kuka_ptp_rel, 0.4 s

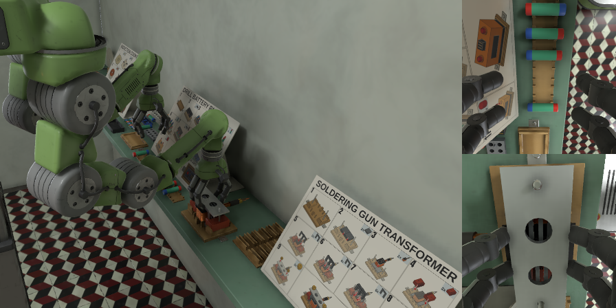R joints -23 -13 67 52 131 134 -27, 468 -32 86, -1 0 -100, -100 0 1, 47, tips 19 -31 146, 18 32 146, -18 32 146, -18 -31 146. L joints 25 -15 69 65 106 164 80, 442 369 154, 0 0 -100, -100 1 0, 66, tips 18 41 146, 18 -41 146, -18 -41 146, -18 41 147. Torso joints 741. Base. Camera -44 -915 787, 49 74 -47, 85 -52 6

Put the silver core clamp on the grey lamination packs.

R: PTP_REL {A1 0.12, A2 0.03, A3 -0.11, A4 0.00, A5 0.10, A6 -0.13, A7 -0.03}
R: GRIP(56.9)
R: SET_thumb({thumb_x 0.3, thumb_y -23.1, thumb_z 5.8})
R: SET_index({index_x 0.0, index_y 30.7, index_z 9.6})
R: SET_middle({middle_x 0.0, middle_y 30.8, middle_z 9.6})
R: SET_ring({ring_x 0.0, ring_y -29.8, ring_z 9.1})
L: GRIP(66.5)
